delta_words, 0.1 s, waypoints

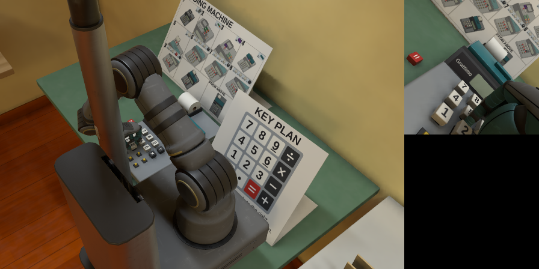R -197 1049 892, 3 100 2, 80 -3 60, 6, tips 13 27 104, 13 52 105, 6 38 53. Base. Camera 1101, 1 75 66, 100 -1 0

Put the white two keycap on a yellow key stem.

R down 2 tipaway 0 close 6t501510497i502490497m500500500 B501500500
